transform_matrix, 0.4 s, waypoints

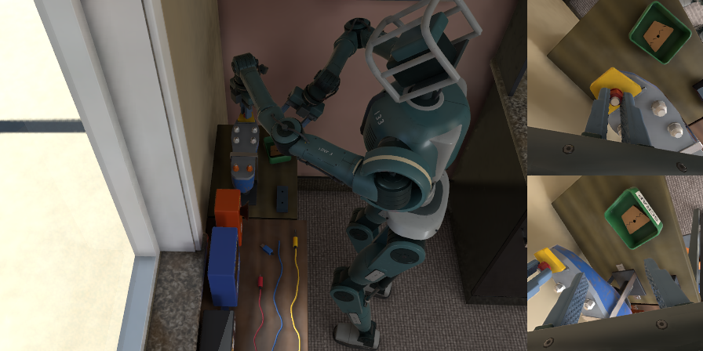R 402 -106 185, 48 13 -87, -87 -1 -49, 67. L 547 -97 189, 1 -1 -100, -80 61 -1, 14. Base. Camera 91 1076 1529, 19 -57 -80, -95 -31 -1
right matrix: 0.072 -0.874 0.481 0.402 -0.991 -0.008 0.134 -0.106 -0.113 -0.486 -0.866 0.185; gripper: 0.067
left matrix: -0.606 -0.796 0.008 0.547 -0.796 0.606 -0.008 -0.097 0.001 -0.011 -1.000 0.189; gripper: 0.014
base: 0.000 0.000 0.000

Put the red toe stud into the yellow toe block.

right matrix: 0.072 -0.874 0.481 0.403 -0.991 -0.008 0.134 -0.106 -0.114 -0.486 -0.866 0.185
left matrix: -0.995 -0.102 0.007 0.547 -0.102 0.995 -0.009 -0.097 -0.006 -0.010 -1.000 0.186; gripper: 0.000
